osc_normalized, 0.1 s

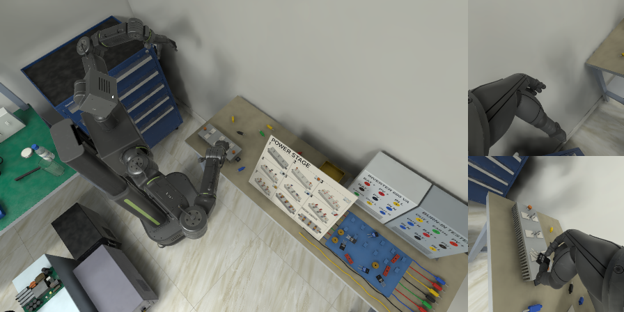R 408 -223 107, 13 -1 -99, 56 83 7, 8, tips 14 24 90, 15 53 92, 6 37 54, -8 35 49, -18 35 44. L 448 330 313, 0 0 -100, -100 0 0, 81, tips 13 10 103, 18 -89 104, 3 -90 105, -11 -90 102, -24 -88 86. Base. Camera 180 -802 1211, 21 42 -88, 83 -55 -7

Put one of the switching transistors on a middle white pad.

[0.018, 0.089, -0.015, -0.001, 0.007, 0.182, 1.00, 0.000, 0.000, 0.000, 0.000, 0.000, 0.000, 0.000, 0.000, 0.000, 0.000, 0.000, 0.000, 0.000, 0.000, 0.000, 0.000, 0.000, 0.000, 0.000, 0.000, 0.000, -1.00, 0.000, 0.000, 0.000, 0.000, 0.000, 0.000, 0.000, 0.000, 0.000, 0.000, 0.000, 0.000, 0.000, 0.000, 0.000, 0.000, 0.000, 0.000]
